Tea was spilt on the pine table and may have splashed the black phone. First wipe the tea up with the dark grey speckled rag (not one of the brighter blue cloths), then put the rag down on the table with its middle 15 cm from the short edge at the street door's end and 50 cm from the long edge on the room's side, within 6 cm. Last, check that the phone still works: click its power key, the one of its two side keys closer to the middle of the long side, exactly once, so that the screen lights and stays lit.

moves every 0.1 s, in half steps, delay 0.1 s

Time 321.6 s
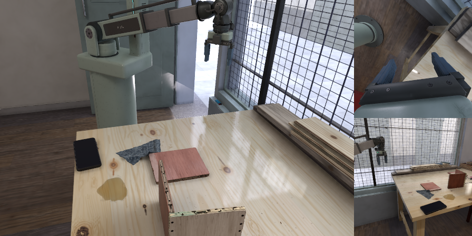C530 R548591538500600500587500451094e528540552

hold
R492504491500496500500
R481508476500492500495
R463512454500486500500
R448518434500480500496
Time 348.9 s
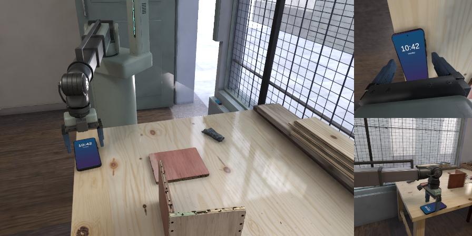C530 R427634437500600500593500536094e423578462

R500410500
R500418500
R500436500
R500460500
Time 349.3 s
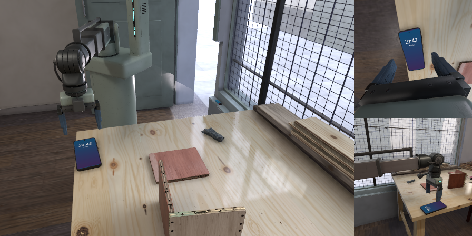C530 R427617438500600500593500536094e423563462

R500478500
hold
hold
hold
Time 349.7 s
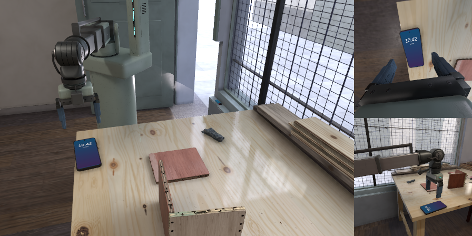C530 R427613438500600500593500536094e423558462

hold
hold
hold
hold
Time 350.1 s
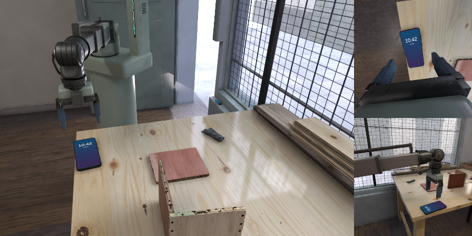C530 R427613438500600500593500536094e423558462

hold
hold
hold
hold
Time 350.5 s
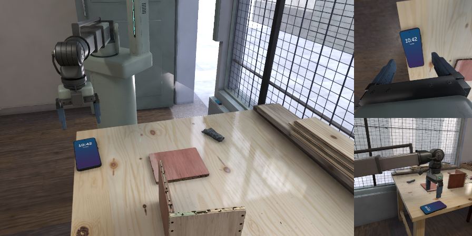C530 R427613438500600500593500536094e423558462

hold
hold
hold
hold
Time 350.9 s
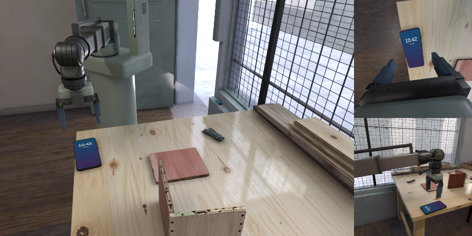C530 R427613438500600500593500536094e423558462

done
